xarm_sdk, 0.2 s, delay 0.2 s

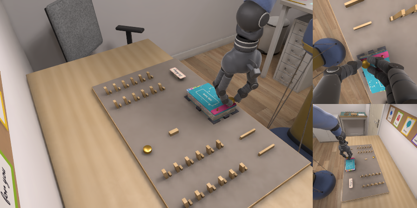R 676 -55 78, 1 0 -100, 93 -38 1, 12, tips 0 -19 177, 15 14 177, -15 18 178. Base. Camera 1160 328 571, -35 -66 -67, -87 50 -3
arm.set_servo_cartesian([675.6, -55.5, 78.3, 179.7, -0.3, 67.8])
arm.set_gripper_position(68)
arm.move_thumb(0.0, -18.7, 176.7)
arm.move_index(15.2, 14.4, 177.2)
arm.move_middle(-15.2, 17.5, 177.9)
base.move(0.0, 0.0, 0.0)

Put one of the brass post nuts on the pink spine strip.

arm.set_servo_cartesian([675.2, -55.2, 74.8, 179.7, -0.3, 67.8])
arm.set_gripper_position(2)
arm.move_thumb(0.0, -7.9, 172.8)
arm.move_index(15.2, 8.3, 175.2)
arm.move_middle(-15.2, 6.5, 174.1)
